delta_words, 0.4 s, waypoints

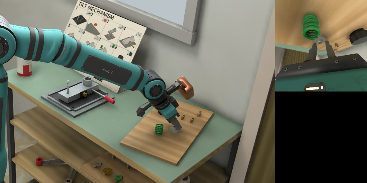R 232 922 1423, 52 82 23, -40 0 91, 29. Camera 962, 5 49 87, 100 -10 0

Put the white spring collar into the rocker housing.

R down 5 near 1
